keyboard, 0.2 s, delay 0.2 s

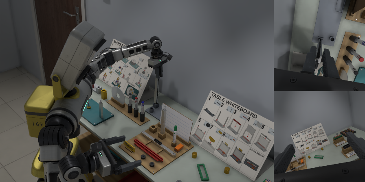R -8 830 890, 88 7 47, 46 10 -88, 110. L 154 1072 1791, 15 99 -6, -75 8 -66, 15. Base. Camera 1310, 1 55 83, 100 -2 0

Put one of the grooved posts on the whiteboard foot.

L> f6 x15
